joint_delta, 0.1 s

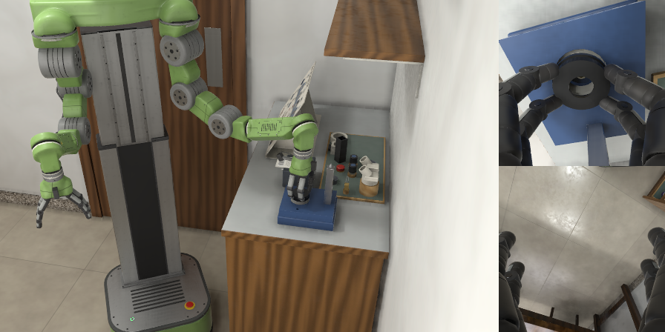R joints 14 -40 71 86 110 159 6, 372 -268 123, 0 0 -100, 0 100 0, 126, tips 18 -74 147, 18 74 147, -18 74 147, -18 -74 147. L joints 41 5 47 56 127 138 42, 439 506 90, 0 0 -100, -71 71 0, 42, tips 19 28 146, 18 -30 146, -18 -28 146, -18 27 146. Torso joints 838. Base. Camera 1807 -93 1155, -80 24 -54, 30 95 -1

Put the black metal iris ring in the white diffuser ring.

L500500498501501498501485t500485495i502523492m502523492r502478493 B500500500
